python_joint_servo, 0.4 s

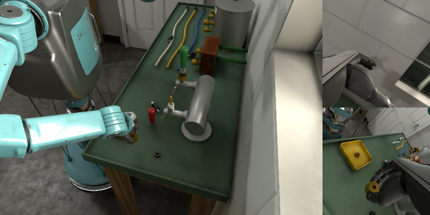R joints 79 86 -106 121 104 -37 -73, 328 -310 77, 16 -5 -99, 5 100 -4, 22, tips 16 29 124, 24 66 125, 7 65 125. L joints 77 7 -28 122 30 -102 108, 486 -4 551, 36 -86 -35, -92 -38 -1, 96, tips 15 12 123, 21 -106 124, 4 -106 125. Torso joints 333. Base. Camera 453 -746 704, -4 68 -74, 100 4 -2
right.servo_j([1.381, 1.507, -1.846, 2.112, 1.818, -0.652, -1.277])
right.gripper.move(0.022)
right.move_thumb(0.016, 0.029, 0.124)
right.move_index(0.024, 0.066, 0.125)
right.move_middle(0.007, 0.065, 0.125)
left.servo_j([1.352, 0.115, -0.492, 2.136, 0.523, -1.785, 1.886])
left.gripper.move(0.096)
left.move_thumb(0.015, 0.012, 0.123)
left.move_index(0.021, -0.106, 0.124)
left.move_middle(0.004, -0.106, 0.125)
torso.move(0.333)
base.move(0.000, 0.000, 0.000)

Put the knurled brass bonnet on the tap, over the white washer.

right.servo_j([1.508, 1.567, -1.674, 2.337, 1.633, -0.954, -1.466])
right.gripper.move(0.007)
right.move_thumb(0.017, 0.044, 0.120)
right.move_index(0.023, 0.059, 0.123)
right.move_middle(0.006, 0.058, 0.122)
left.servo_j([1.352, 0.115, -0.492, 2.135, 0.523, -1.784, 1.886])
